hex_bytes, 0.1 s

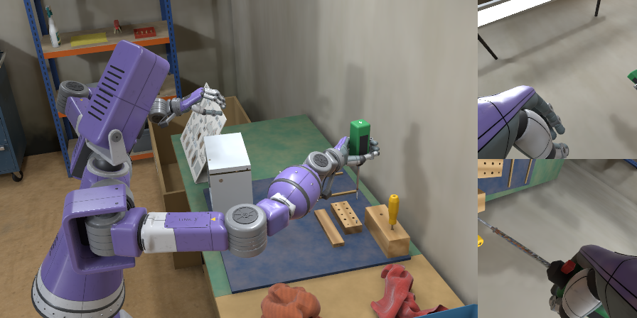R 333 752 1332, 99 6 10, -10 4 99, 0, tips 15 42 121, 20 56 121, 4 47 122, -12 51 118. L -111 759 1705, 89 45 -5, -45 89 3, 14, tips 15 -33 124, 21 -61 125, 4 -61 125, -12 -61 121. Base. Camera 1999, -3 49 87, 100 6 0

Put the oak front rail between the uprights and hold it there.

800800800800800800FFF800800800800800800800800800800800800800800800800800800DAF800800800800800800800800800800800800801806800
